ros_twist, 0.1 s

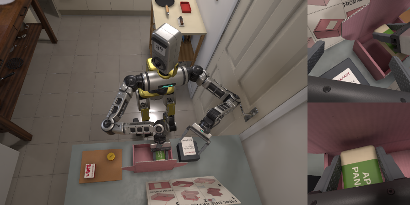R 532 -144 973, 70 -9 -71, -12 -99 0, 58. L 511 22 1070, 47 -64 -61, -81 -59 0, 110. Base. Camera 724 -302 2018, -47 18 -86, 24 97 6

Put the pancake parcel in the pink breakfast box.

right_twist: {linear: {x: 0.011, y: 0.009, z: -0.002}, angular: {x: -0.01, y: 0.00, z: -0.06}}
right_gripper: {position: 0.048}
left_twist: {linear: {x: 0.000, y: 0.000, z: 0.000}, angular: {x: 0.00, y: 0.00, z: 0.00}}
left_gripper: {position: 0.110}
cmd_vel: {linear: {x: 0.000, y: 0.000}, angular: {z: 0.00}}
